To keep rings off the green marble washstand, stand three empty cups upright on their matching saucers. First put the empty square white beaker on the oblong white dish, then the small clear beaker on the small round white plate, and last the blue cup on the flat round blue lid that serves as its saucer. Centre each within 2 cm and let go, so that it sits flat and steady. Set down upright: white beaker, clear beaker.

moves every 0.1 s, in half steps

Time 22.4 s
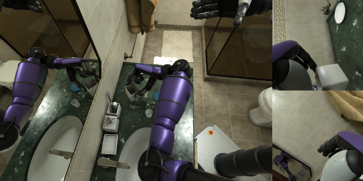C559 R580602405426500433433503574168t526482716i537682718m507683719r478684713l451681680e757667394 L481699367431562463550503413045t527469718i527371719m511424613r483428602l462429592e510650248

L498482388493512501500m500498497r499498497l500499497e461482410
L487486388494510499500e462474404
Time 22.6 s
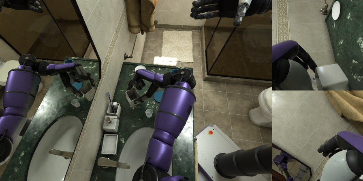C559 R580602404426500433433503574168t526482716i537682718m507683719r478684713l451681680e757667394 L481697359429561466545503411045t527469718i526371719m511424612r483428600l462428591e504648234

L482488389494512499500m500498498r500498498l500499499e463466402
L480486393493512501500r500497498e465456401
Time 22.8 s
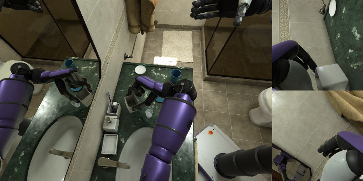C559 R580602404426500433433503574168t526482716i537682718m507683719r478684713l451681680e757667394 L479695345426561473537503407046t527468718i526371719m511422610r482427599l462427589e499643220

L482488394493512501500e469448403
L483488397496512500500e473440403
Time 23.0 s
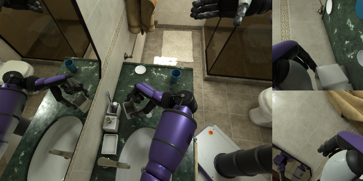C559 R580601404426500433433503574168t526482716i537682718m507683719r478684713l451681680e757667394 L477694334424560477530502405046t527468718i526371719m511421610r483425598l461427589e496636206

L484490399496512500500e476434406
L483488401496512500500
